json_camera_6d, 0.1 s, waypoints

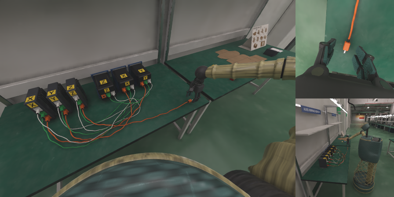R 355 -9 858, 3 68 74, -43 -66 62, 60. Base. Head -8 47. Camera 678, 0 -68 -73
{"arm": {"position": [0.355, -0.009, 0.858], "rotation": [-0.903, 0.333, -0.272, -0.430, -0.657, 0.620], "gripper": 0.060}, "base": [0.000, 0.000, 0.000], "head": [-0.138, 0.818]}

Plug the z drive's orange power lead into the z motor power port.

{"arm": {"position": [0.340, 0.001, 0.869], "rotation": [-0.901, 0.338, -0.271, -0.432, -0.655, 0.620], "gripper": 0.035}, "base": [0.000, 0.000, 0.001], "head": [-0.133, 0.814]}
